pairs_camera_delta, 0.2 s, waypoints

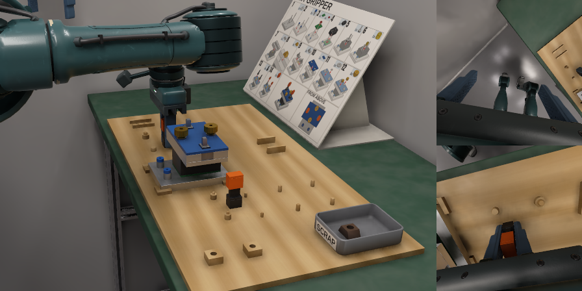R -104 -13 1174, -2 92 40, -35 -38 86, 19. L -368 -299 1247, -1 92 40, 82 24 -52, 110. Base. Camera 484, 1 -92 -40

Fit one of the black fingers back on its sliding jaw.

R: position x=+0 y=+0 z=+0 grip=-9 | base forward=+0 left=+0 turn_left=+0.0
